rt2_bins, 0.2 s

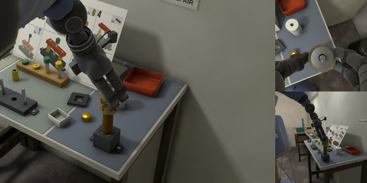R 701 -91 196, 40 9 -91, 21 -98 0, 46, tips 0 -34 176, 15 34 178, -15 34 178. Base. Camera 416 -749 756, 39 69 -61, 90 -43 9

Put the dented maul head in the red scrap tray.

0 128 128 131 128 128 128 207 128 138 124 128 120 126 128 120 126 128 128 128
